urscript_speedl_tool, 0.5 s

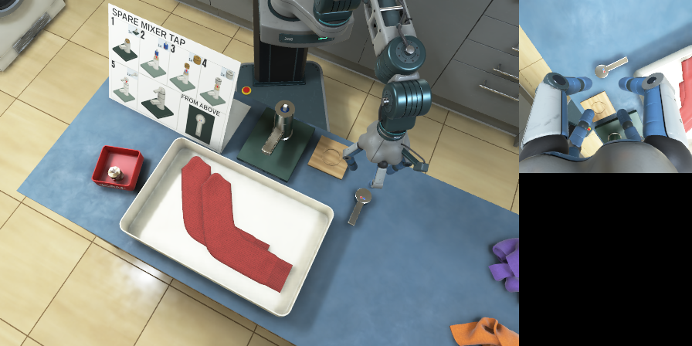R 278 872 382, 1 99 -10, -99 3 13, 68, tips 0 -43 157, 43 0 157, 0 44 157, -44 0 158. Base. Camera 1057, 0 92 39, 100 0 0

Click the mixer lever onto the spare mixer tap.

speedl(in_tool([0.004, -0.027, 0.205, -0.02, -0.19, -0.67]), a=5)
rq_move(146)
set_thumb([0.000, 0.000, 0.000])
set_index([0.000, 0.000, 0.000])
set_middle([0.000, 0.000, 0.000])
set_ring([0.000, 0.000, 0.000])
set_base([0.000, 0.000, 0.000])
